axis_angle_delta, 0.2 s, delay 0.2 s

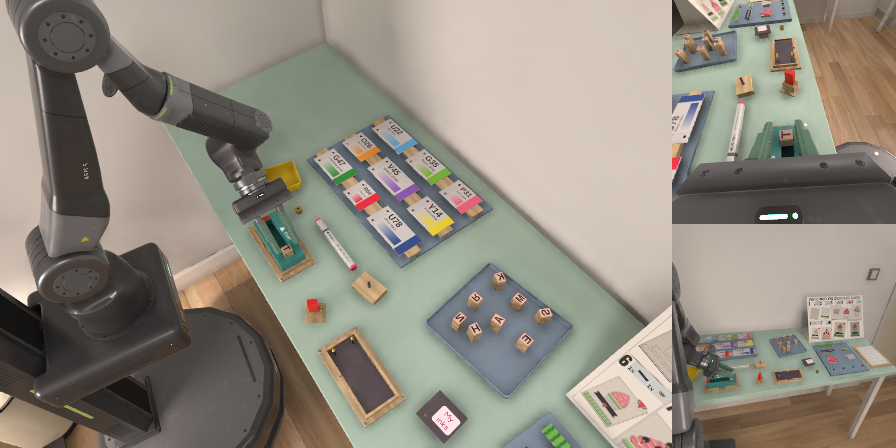R 432 -93 867, 9 -78 -62, -99 -11 -1, 30. Base. Camera 378 -638 1651, 17 56 -81, 90 -43 -11

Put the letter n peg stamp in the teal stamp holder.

position: 5.2 -6.4 2.6; rotation: 0.55 -0.73 -0.41 4.2
base: 0.0 0.0 0.0
